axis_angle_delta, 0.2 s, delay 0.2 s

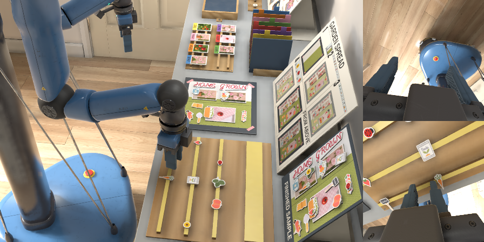R 341 -347 51, 0 1 -100, -59 -81 -1, 26. L 301 290 38, 0 0 -100, 0 -100 0, 94. Base. Camera 168 -1175 953, 17 72 -67, 97 -23 0

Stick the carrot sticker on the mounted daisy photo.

right position: -1.9 -2.7 -0.7; rotation: -0.01 0.00 1.00 15.2
left position: 0.0 0.0 0.0
base: 0.0 0.0 0.0
